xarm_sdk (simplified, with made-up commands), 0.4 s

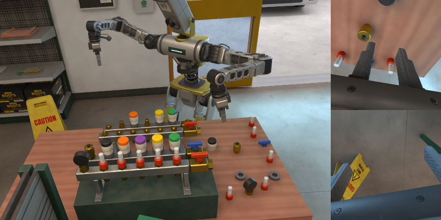R 320 -440 1099, 0 0 -100, 65 76 0, 110. L 387 432 1022, -12 15 -98, -77 -63 0, 33. Base. Camera 1384 872 1759, -67 -51 -54, -58 81 -5
right.set_servo_cartesian([320.3, -439.8, 1098.8, 179.8, -0.1, 139.8])
right.set_gripper_position(850)
left.set_servo_cartesian([386.8, 432.3, 1022.5, -179.9, 11.4, -50.7])
left.set_gripper_position(256)
base.move(0.0, 0.0, 0.0)

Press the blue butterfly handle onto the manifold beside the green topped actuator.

right.set_servo_cartesian([320.3, -440.0, 1098.8, 179.9, -0.1, 139.8])
left.set_servo_cartesian([335.0, 513.7, 1007.8, -180.2, 6.9, -50.5])
base.move(-0.2, 0.0, 0.0)
